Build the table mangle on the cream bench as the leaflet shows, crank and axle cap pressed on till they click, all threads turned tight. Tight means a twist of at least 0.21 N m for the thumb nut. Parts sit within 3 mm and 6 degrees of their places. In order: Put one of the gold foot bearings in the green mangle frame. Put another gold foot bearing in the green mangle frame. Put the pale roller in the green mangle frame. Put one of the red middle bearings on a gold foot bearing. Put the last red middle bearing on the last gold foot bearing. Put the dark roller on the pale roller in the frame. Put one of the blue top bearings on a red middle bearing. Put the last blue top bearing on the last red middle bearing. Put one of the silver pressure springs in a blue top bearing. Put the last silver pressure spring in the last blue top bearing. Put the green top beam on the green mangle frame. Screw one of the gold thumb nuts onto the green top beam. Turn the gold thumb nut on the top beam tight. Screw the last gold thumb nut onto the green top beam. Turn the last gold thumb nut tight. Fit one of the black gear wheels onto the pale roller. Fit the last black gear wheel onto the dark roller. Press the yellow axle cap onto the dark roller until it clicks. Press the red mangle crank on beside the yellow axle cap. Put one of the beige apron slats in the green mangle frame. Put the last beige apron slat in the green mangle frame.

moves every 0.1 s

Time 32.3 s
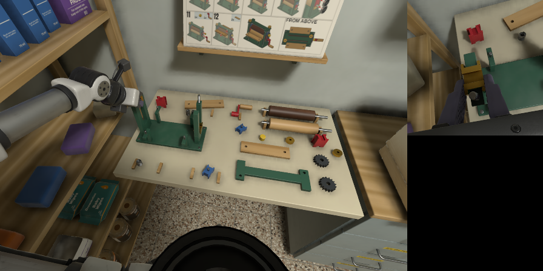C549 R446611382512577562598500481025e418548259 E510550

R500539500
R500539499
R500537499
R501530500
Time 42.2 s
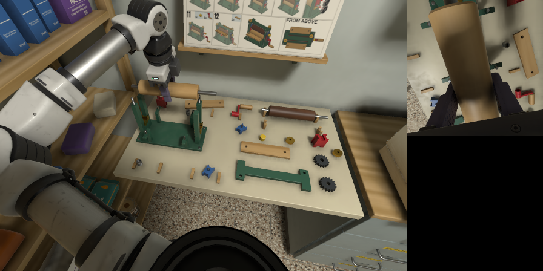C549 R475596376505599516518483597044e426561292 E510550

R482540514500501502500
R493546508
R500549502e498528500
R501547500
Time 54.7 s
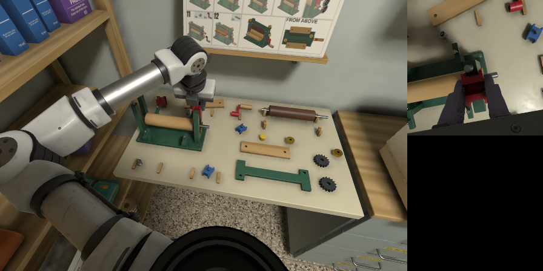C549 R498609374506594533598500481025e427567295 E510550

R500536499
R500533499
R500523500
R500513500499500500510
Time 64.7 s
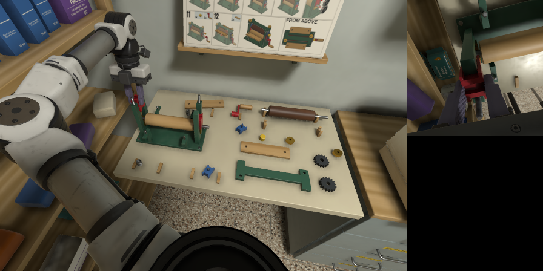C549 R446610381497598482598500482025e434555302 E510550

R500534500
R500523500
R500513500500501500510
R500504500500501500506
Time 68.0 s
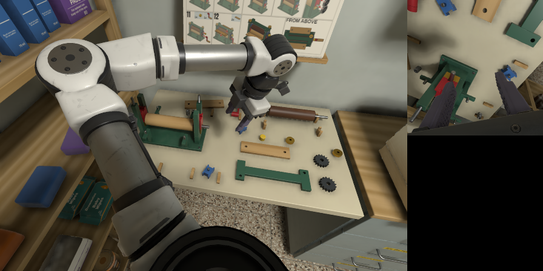C549 R528605356474595516536524410055e457541318 E510550

R561501505504520503500
R561501506504519503500
R561502506504519504500
R560503509503519503500
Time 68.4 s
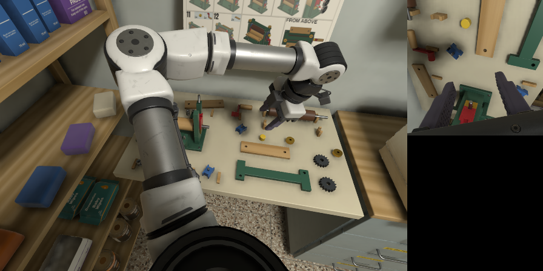C549 R552606358475593527510530405055e478540328 E510550

R559506513503518503500
R556511519503515502500
R552515526502512502500
R545520533502508501500
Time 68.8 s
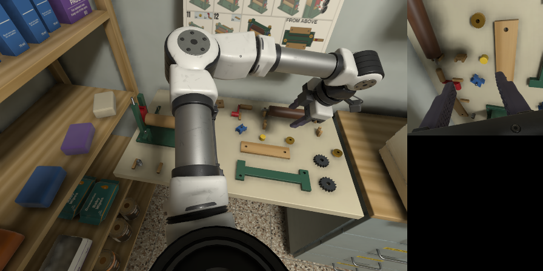C549 R575609365479591535488533406055e498544334 E510550

R540524539501505501500
R534527543501503500500
R531528545
R528529546
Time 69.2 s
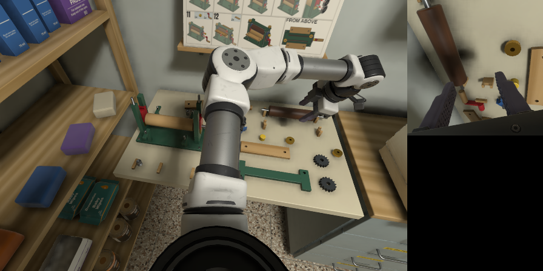C549 R590619381480591536483533407055e516554336 E510550

R526528545
R518527537
R510523526
R502514514
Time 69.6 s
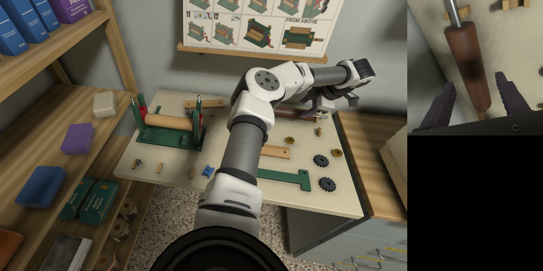C549 R599630396480591536483533407055e530564334 E510550

hold
hold
R500500500
hold
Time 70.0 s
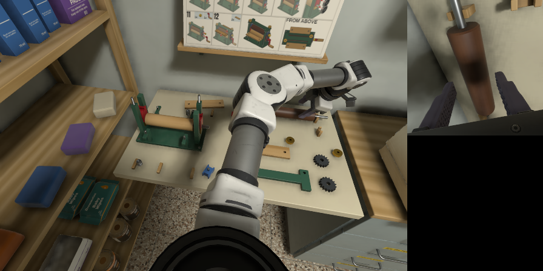C549 R599631397480591537483534407055e531565334 E510550

R499505502
R497512505
R495521509
R494526511
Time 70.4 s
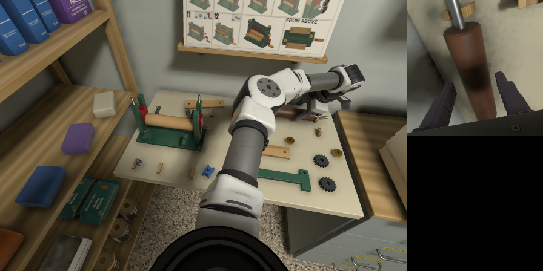C549 R598637399480591537483534407055e531567334 E510550

R494525510
R496518507
R498510504
R499504502
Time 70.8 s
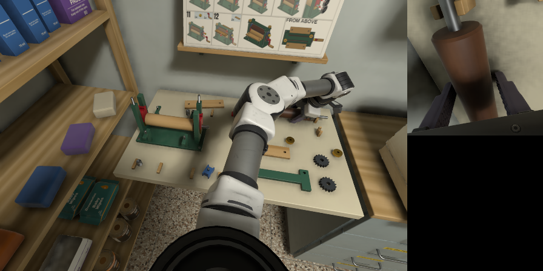C549 R596643402480591537483534407055e532572334 E510550

hold
R500501500500500500460
R500500500500500500460
R500500500500500500460
R500500500500500500460
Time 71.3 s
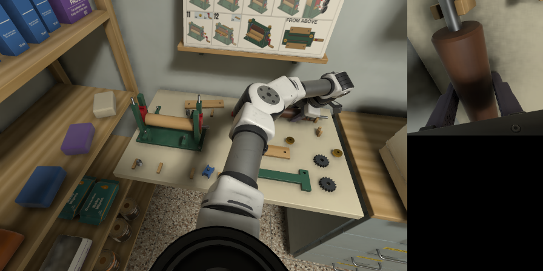C549 R596643402480591537483534407044e532572334 E510550

R500500500500500500490
R500500500500500500490
R500500500500500500490
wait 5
R500489500
R499477497
R493467485
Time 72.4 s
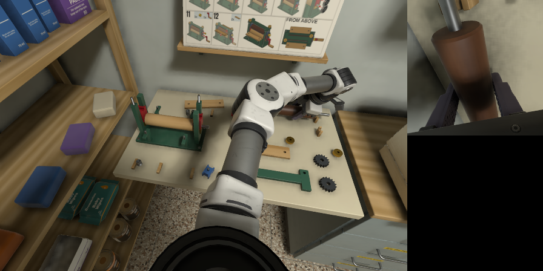C549 R596638401481591537483534407044e531570334 E510550

R488465469
R482468457
R479471451e458473503
R478474449e461477501
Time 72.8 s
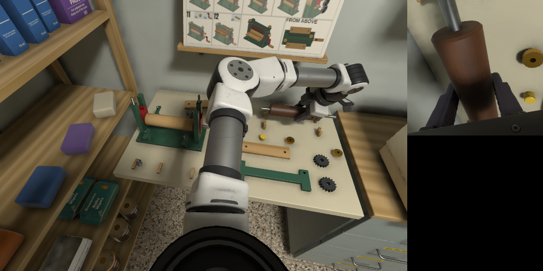C549 R588626384481591537483534408044e516559337 E510550

R478474449
R476474449
R473474451
R467474456
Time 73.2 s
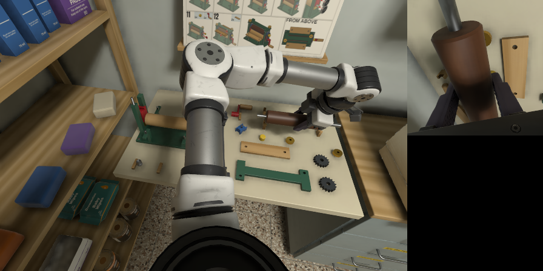C549 R578616365481591537483534408044e502549335 E510550

R460474463
R452476474
R446478485e447486484
R443481496e442504485
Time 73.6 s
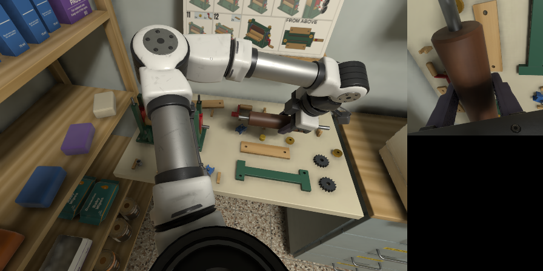C549 R559608355480591537483534408044e483542330 E510550

R442483503e441509482
R441485508
R441485509
R441485509
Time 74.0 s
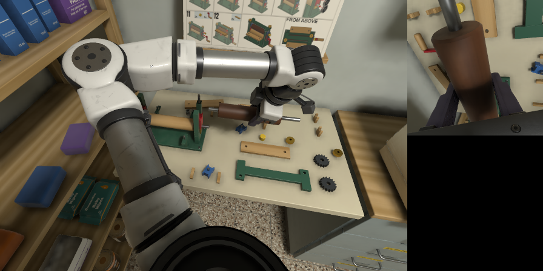C549 R535602358480591537483534408044e460543321 E510550

R441485510
R441485510
R441485510
R442486509e463506463
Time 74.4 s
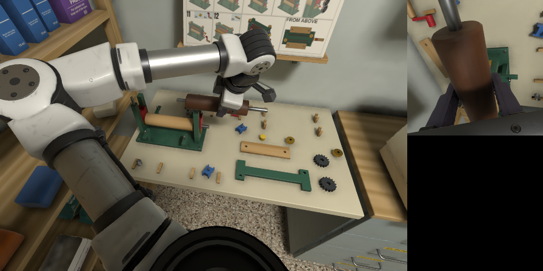C549 R512596363480591537483534407044e442543306 E510550

R442486509
R442486510
R441486510
R443488512
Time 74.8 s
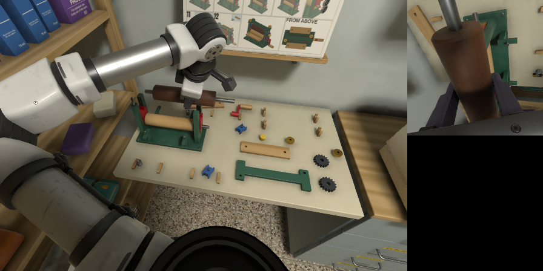C549 R488591367480591537483534407044e430546291 E510550

R446495516
R462514524
R479532528
R494541523
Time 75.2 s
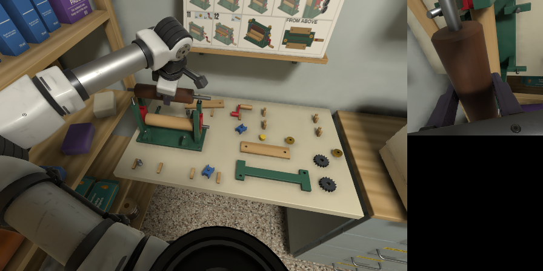C549 R475599376480591536483533407044e426551287 E510550

R499538513
R501533504
R502528500
R502517499e498512501
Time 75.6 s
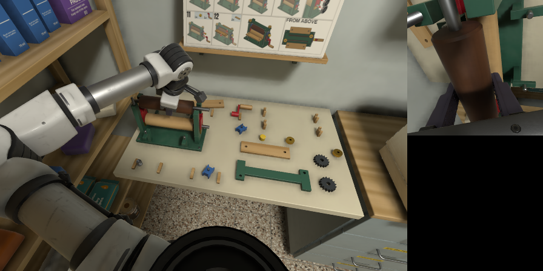C549 R475612378480591537483534407044e426558289 E510550

R502506499
hold
hold
hold
R500503500
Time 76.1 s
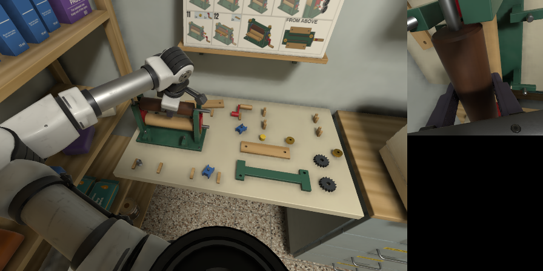C549 R475612378480591537483534407044e425559290 E510550

R499507500500501500500
R500511500
R500512500
R500512500
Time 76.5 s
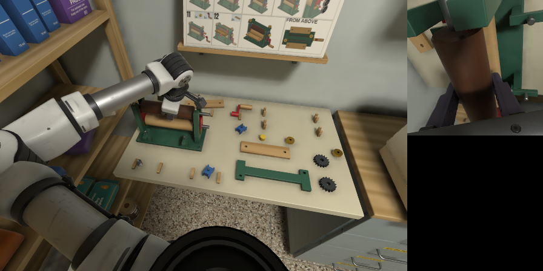C549 R475617378481591537482534407044e425561290 E510550

R500510500
R500506499
hold
hold
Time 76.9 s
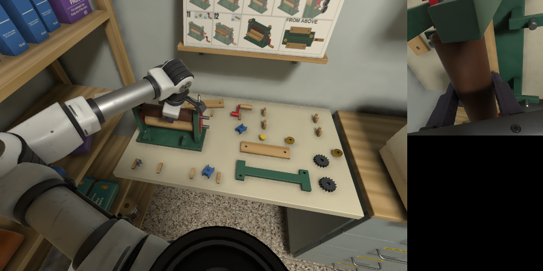C549 R475620378481591537482534408044e425563290 E510550

hold
R500500500500500500510
R500500500500500500507
hold
hold
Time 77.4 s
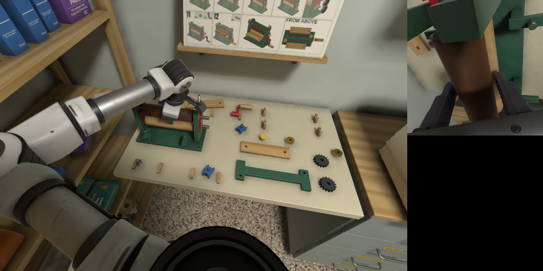C549 R475620379480591537482534408054e425563290 E510550

hold
hold
R502493497
R504482492500499500500
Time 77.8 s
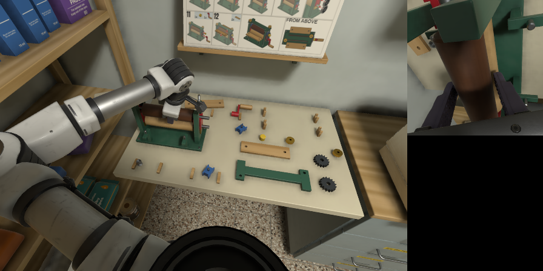C549 R475618378480591537482534408051e425563290 E510550

R509472485500496498500
R514468477498491495500
R518471473497486492500
R519477472497483491500
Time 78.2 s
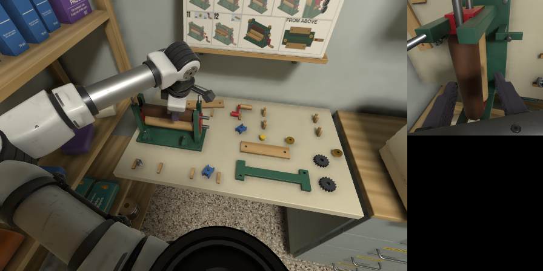C549 R481606369483593532498532405051e425557288 E510550

R518487473497482491466
R517496475496481492500
R517505477495481492500
R517512479495481492500
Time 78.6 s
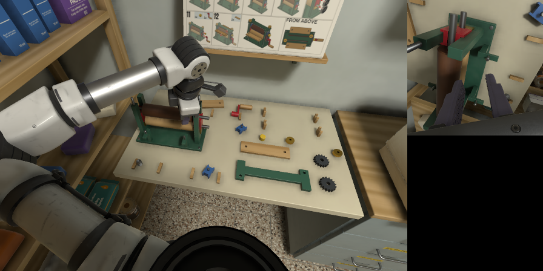C549 R488605359486596523526526407023e425555288 E510550

R515517479496481492500
R515520480496481493500
R515522480495481493500
R516523480495481493500
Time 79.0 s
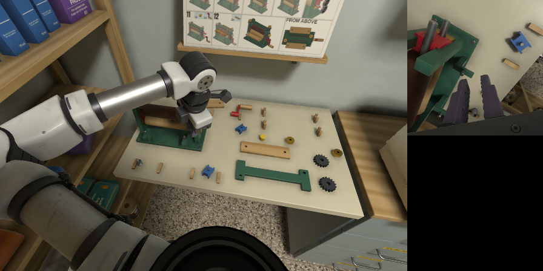C549 R494613350490599514552517416017e425559289 E510550

R517524479495481494500
R517525479495481495500
R518527478495481495500
R519528478495480495500e500520505
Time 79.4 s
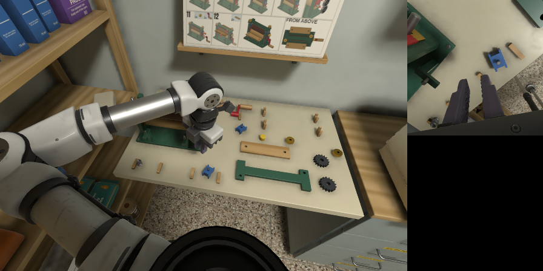C549 R501624342495600506573508432017e426564291 E510550

R518529479495482495500
R515531483495485496500
R510525488496489498500
R505513494
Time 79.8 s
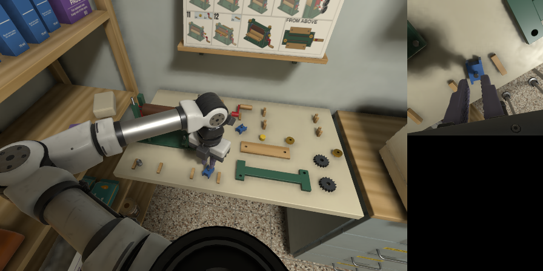C549 R506635335499600499585501448017e426572293 E510550

hold
R500500500
hold
R500501501
R500508500
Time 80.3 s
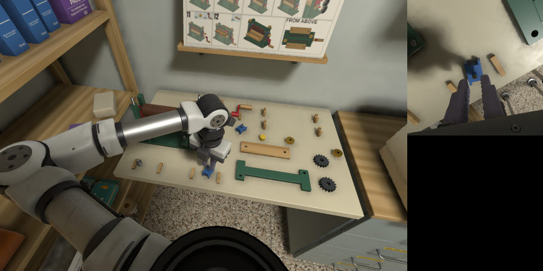C549 R506635335499600499585501448017e426573294 E510550

R500515500
R499518500
R500515500
R500509500
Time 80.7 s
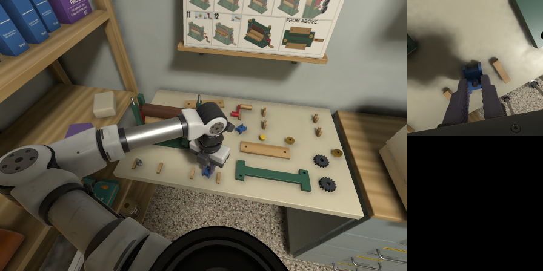C549 R506642335499600499585500448017e427576294 E510550

hold
hold
R500499500500500499483
hold
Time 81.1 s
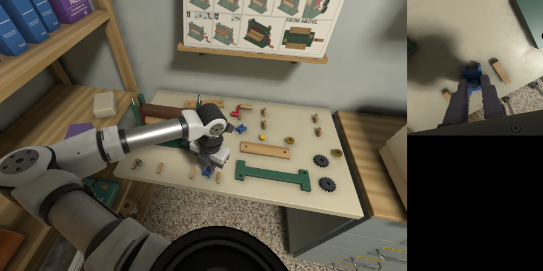C549 R506642335500600499585500448017e426576294 E510550

R500500500500500500500
hold
hold
hold
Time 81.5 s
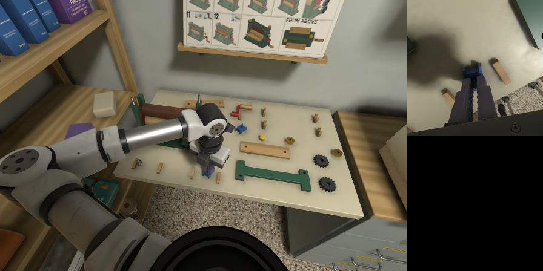C549 R506642335499600499585500448007e426576294 E510550

hold
hold
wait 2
R500487501
R500473504500499500500
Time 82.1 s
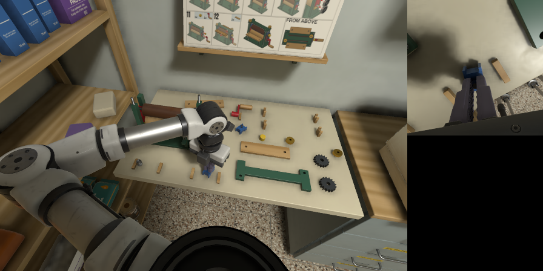C549 R506639336499600499585500448006e426575294 E510550

R500459512500496500500
R500452521500493500500
R500448528500491500500e510477513
R501448531500490500500
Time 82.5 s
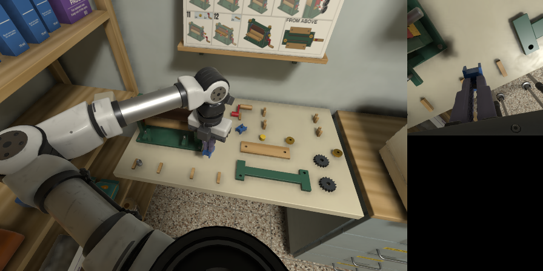C549 R506620344499600499590500457006e429566297 E510550

R501449532500490500500
R499449533500491500500
R493455537500492500500
R486462542500492500500
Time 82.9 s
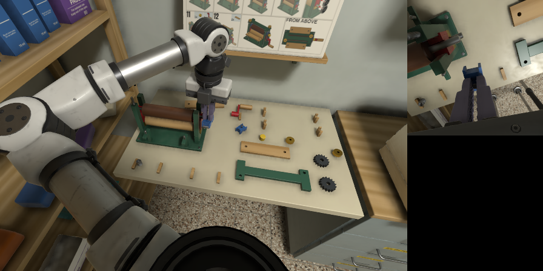C549 R505600358500600499595500468006e434556302 E510550

R480471544500490500500
R478480541501488500500
R484500528501491501500
R492518514
